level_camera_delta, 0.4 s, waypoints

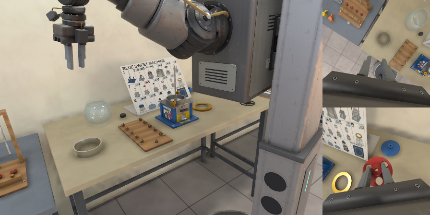R 279 336 1392, -63 74 22, 32 -1 95, 29. L -282 114 696, -20 98 8, 59 5 80, 30. Base. Camera 497, -2 37 93, 100 7 0

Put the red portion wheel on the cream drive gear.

R425427374500445500471 L500500500 B500500500
